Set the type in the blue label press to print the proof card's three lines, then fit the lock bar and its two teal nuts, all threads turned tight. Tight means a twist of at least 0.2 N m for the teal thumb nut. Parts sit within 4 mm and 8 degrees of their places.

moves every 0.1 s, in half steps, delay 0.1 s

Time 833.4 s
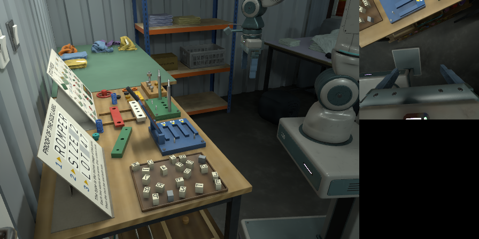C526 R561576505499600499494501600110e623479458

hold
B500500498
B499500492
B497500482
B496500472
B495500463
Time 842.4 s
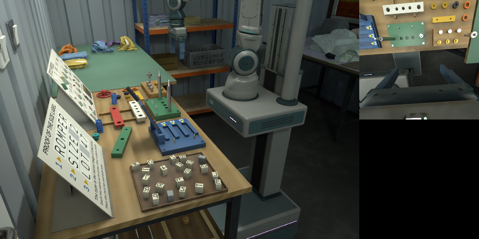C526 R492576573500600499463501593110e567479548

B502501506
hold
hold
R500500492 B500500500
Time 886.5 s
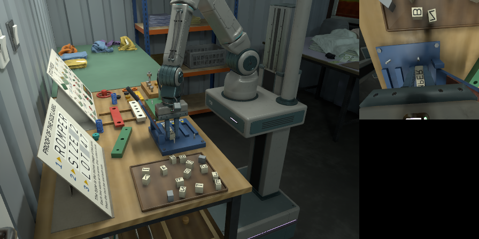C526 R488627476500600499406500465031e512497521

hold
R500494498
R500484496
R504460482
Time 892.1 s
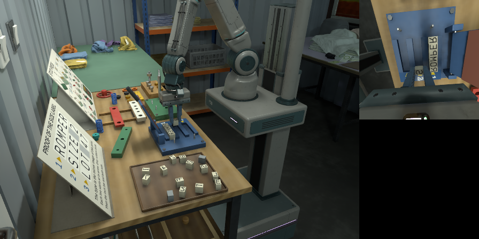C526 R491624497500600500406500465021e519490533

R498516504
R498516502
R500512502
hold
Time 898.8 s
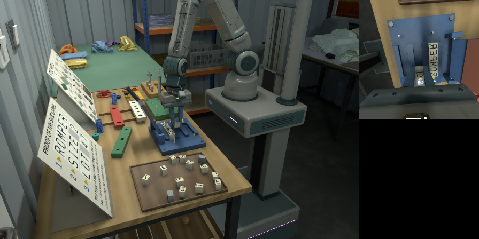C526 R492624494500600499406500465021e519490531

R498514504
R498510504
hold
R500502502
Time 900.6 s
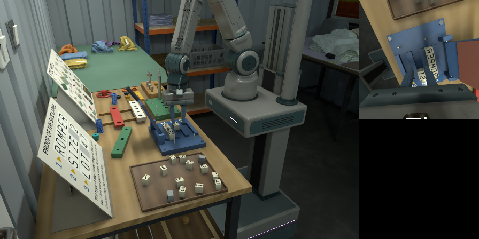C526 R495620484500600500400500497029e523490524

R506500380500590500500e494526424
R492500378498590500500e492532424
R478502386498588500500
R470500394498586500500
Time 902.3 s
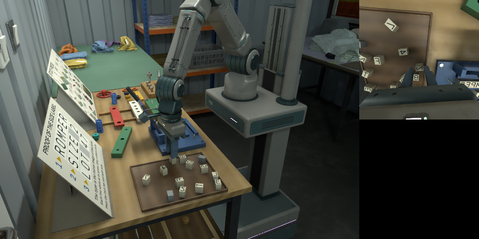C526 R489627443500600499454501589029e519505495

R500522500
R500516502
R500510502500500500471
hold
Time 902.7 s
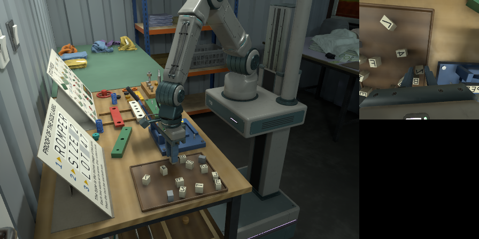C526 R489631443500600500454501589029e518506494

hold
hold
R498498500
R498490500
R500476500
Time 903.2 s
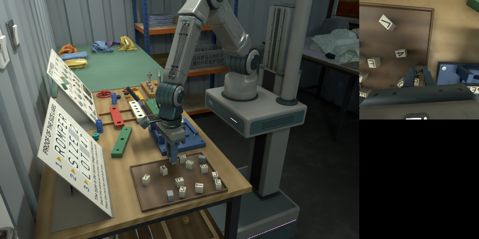C526 R489631443500600500454501589021e518506494

R500446502
R500420506500494500500
R502410524500476500500
R506420544500456500500
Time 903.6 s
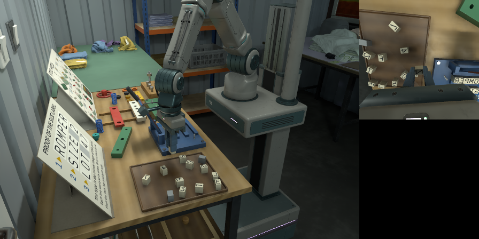C526 R489616445500600499447501585021e523499502

R506448572500436500500
R508476590500422500500
R508494600502416500500
R508498602502414500500
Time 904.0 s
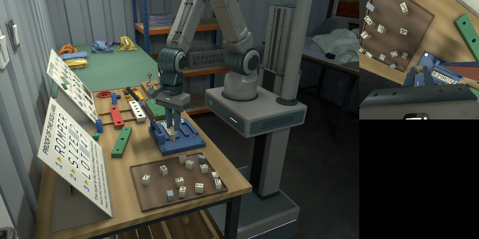C526 R491609460500600499416501554021e525492513

R510500602502414500500
R510502600502414498500
R510510590500420498500
R508524576500428500500
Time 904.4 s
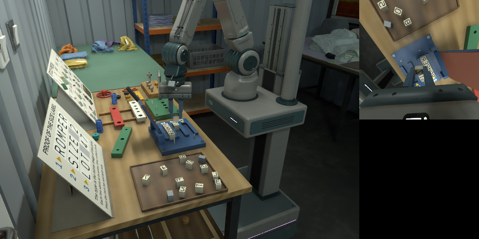C526 R493609480500600499400500496021e529487527

R506550550500450500500
R502570524500474500500
R500562508500490500500
R500538502
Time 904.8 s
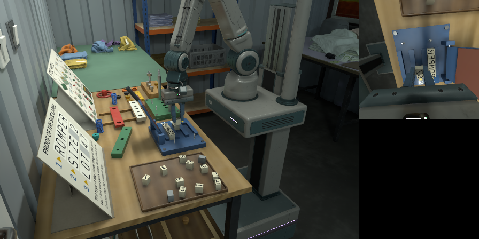C526 R494622490501600499406501465021e522489529

R502516500
R500506500
hold
hold
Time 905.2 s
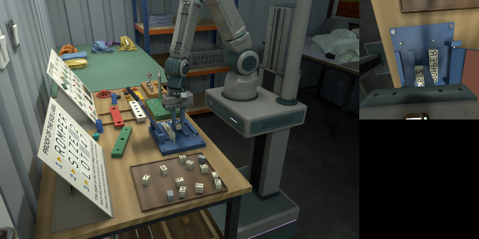C526 R494624490500600499406500465021e520490528

hold
R498502502
R498506504
R498512504
R498514504
R498514504
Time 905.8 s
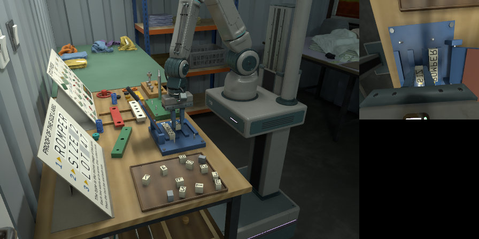C526 R494625490500600499406500465021e519491527

R500510502
hold
R500502500
hold
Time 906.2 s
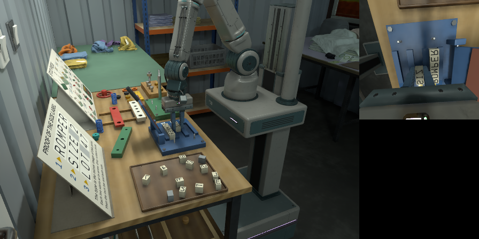C526 R494627491500600499406500465021e518492526

hold
R500500500502500500510
R500500500500500500505
R500500500500500500500
hold
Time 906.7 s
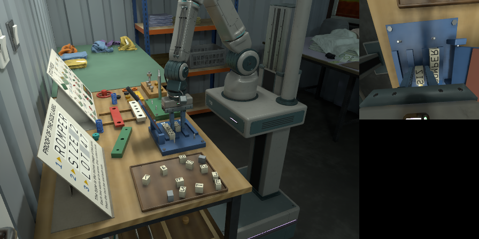C526 R493627491500600500406500465026e518492526

R500498500
R500488498500498500500
R504472492500496500500
R512450468500484500500
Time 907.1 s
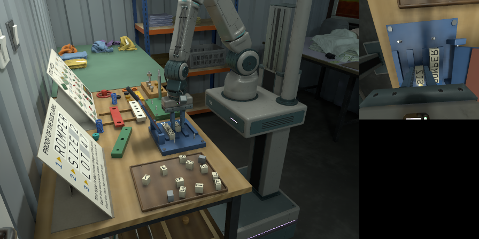C526 R493626491501600500406500465026e518491527

R524438442500470500500
R536452412500458500500
R544476392500452500500
R548494382500448500500
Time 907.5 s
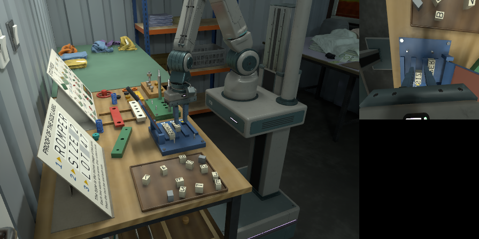C526 R498616480500600499415500448026e525488527

R548500380500446500500
R550500382498446500500
R550500382498446500500
R548500382498448500500
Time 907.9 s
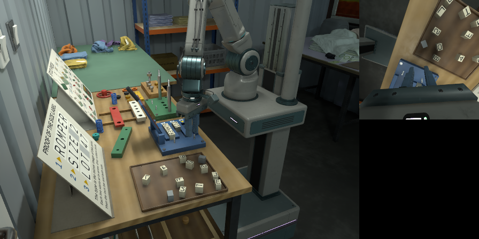C526 R508615455500600500441500419026e521494515

R548502380500448500500
R548504380500448500500
R548508384498448500500
R542530398498452502500
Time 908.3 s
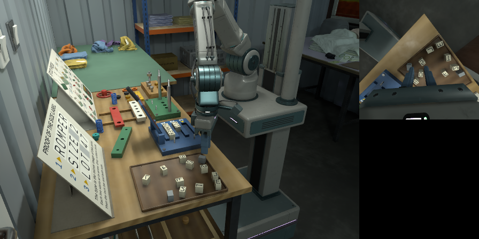C526 R518615430501600500475500403026e517503500

R534552416498458502500
R522552448498474500500
R510536476498488500500
R502518494498496500500
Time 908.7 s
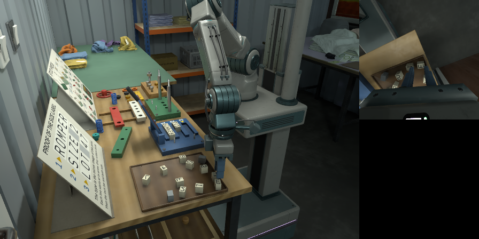C526 R525623412500600500504500400026e515516485

hold
hold
hold
hold
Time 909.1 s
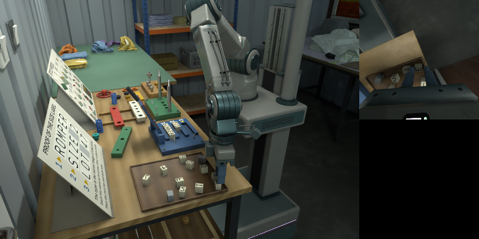C526 R525626411500600499506499400026e515518484

hold
R498508502
R498516504
R500522504
R500520502
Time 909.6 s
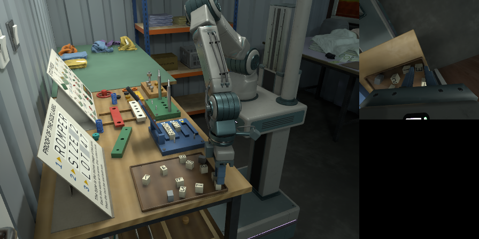C526 R525628412500600499506499400026e515519483

R500516500
R500510500500500500474
hold
hold
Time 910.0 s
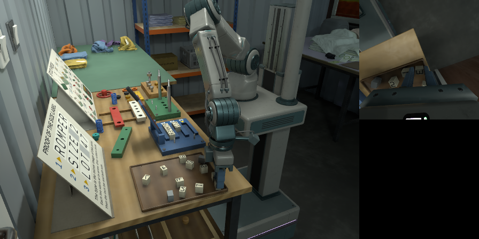C526 R525631412501600499506499400022e515520482

hold
R500498500
R500488500
R498472502500502500500
R494442516500510500500
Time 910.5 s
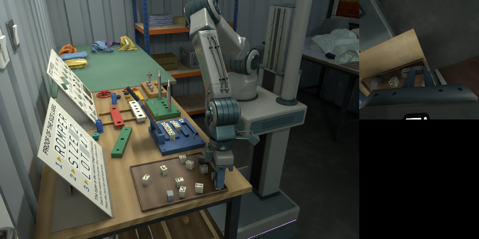C526 R525629412500600499506499400021e515519483

R486420534500520500500
R472426568500534500500
R460452594502548500500
R454478612502554498500
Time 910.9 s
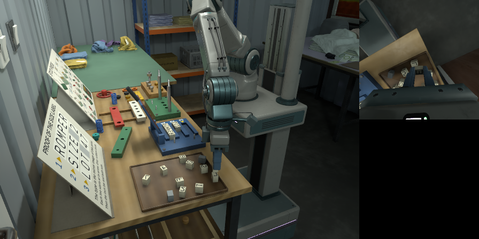C526 R522617419500600499492499400021e517509492

R452492618500556498500
R450500620500556500500
R450500620502556500500
R450500620502558498500
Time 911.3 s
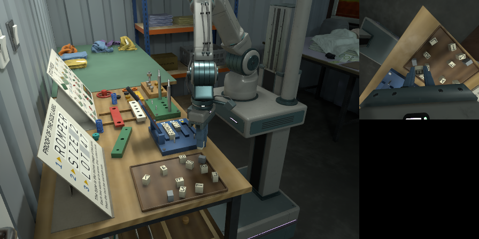C526 R511614446500600499449499414021e521495512

R450500622500558498500
R450500622502556500500
R454504616502554500500
R460524602502550500500
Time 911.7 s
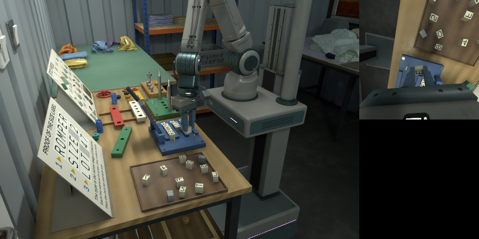C526 R502614468500600499422500438021e524490522

R466544582500542500500
R480546550500526500500
R492536522502512500500
R498518506502504500500
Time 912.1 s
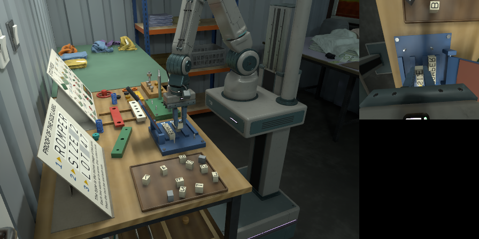C526 R495622486501600499407500464021e521490526

hold
hold
hold
R500504502
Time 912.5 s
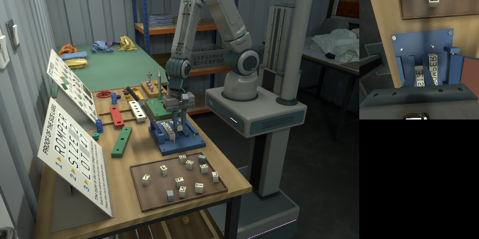C526 R495623486501600500406500465021e521491525

R498508504
R498512506
R498516504
R500514504
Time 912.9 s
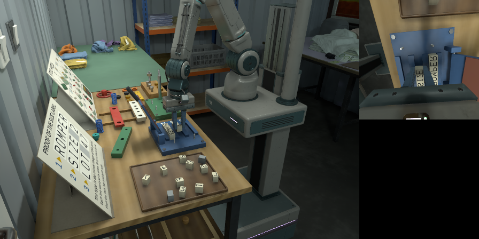C526 R495625487501600500406501465021e519492525

R500510502
hold
hold
hold
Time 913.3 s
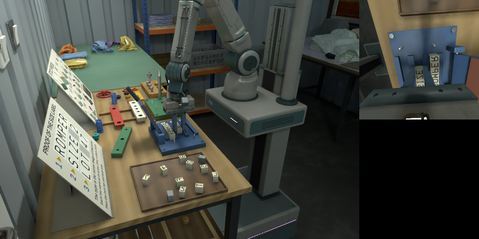C526 R495627487501600500406500465021e518492524

R500500502500500500510
R500500502500500500508
hold
hold
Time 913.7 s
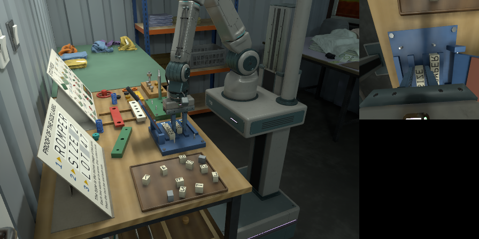C526 R495627487501600500406500465031e518492524

R500492498
R502478494500502500500
R510460478500516500500
R524440450500534500500
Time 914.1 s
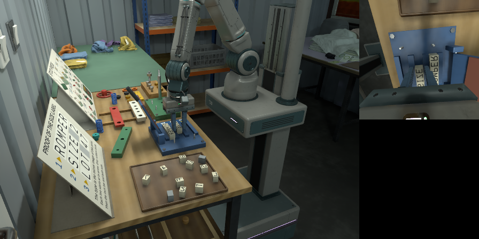C526 R495625487501600500406500466029e519491525

R538444418500552500500
R544466392500564500500
R540490374500570500500
R532500366500570500500
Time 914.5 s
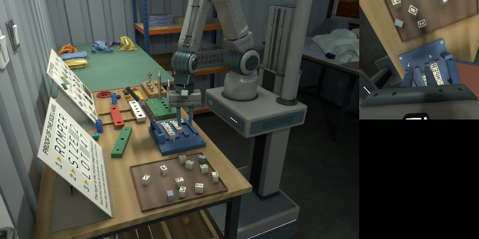C526 R502615472500600499400500499029e528488520

R522500366500570500500
R508500366498572500500
R492500366498572500500e492548418
R478502368500572500500
